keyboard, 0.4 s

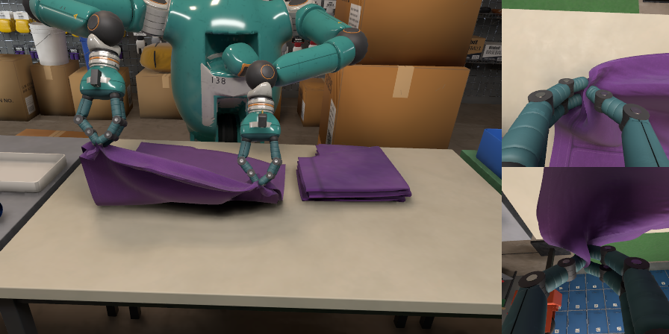R -300 319 731, 0 85 -53, 100 -1 -2, 0, tips 0 -7 142, 12 6 144, -12 5 144. L 31 414 754, 0 84 -54, -100 2 3, 0, tips 0 9 145, 12 -5 148, -12 -10 145. Base. Camera 533, 1 46 89, 100 -3 0

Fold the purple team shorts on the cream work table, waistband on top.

R> r17 w31 L> d1 r11 w13 k1 j1
